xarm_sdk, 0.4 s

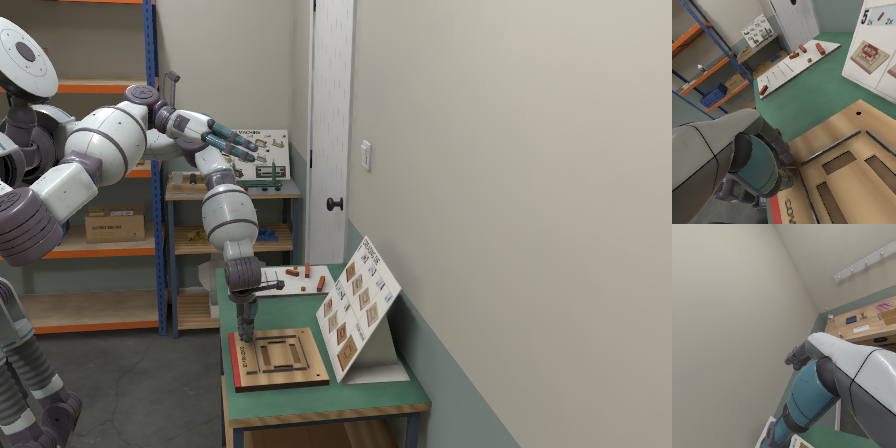R 702 -213 1435, 83 35 -43, 39 -92 2, 119, tips 21 -14 152, 30 130 154, 6 130 155. L 680 -30 861, 0 -3 -100, 26 -97 3, 13, tips 21 -41 153, 34 -74 155, 9 -74 154. Base. Camera 956 -1736 1729, -2 95 -30, 100 3 3
right.set_servo_cartesian([701.5, -212.6, 1435.3, 176.8, -64.3, 26.1])
right.set_gripper_position(850)
right.move_thumb(21.3, -13.6, 151.9)
right.move_index(29.9, 129.6, 153.6)
right.move_middle(5.8, 130.2, 154.5)
left.set_servo_cartesian([680.3, -30.2, 861.3, 178.4, 0.5, 15.0])
left.set_gripper_position(89)
left.move_thumb(20.9, -41.2, 153.4)
left.move_index(33.9, -73.9, 154.9)
left.move_middle(8.8, -74.3, 154.5)
base.move(0.0, 0.0, 0.0)

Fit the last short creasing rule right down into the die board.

right.move_thumb(21.2, -13.5, 151.9)
left.set_servo_cartesian([679.7, -30.3, 879.4, 178.4, 0.5, 15.0])
left.set_gripper_position(86)
left.move_thumb(21.0, -40.9, 153.4)
left.move_index(33.8, -74.0, 154.9)
left.move_middle(8.8, -74.4, 154.4)
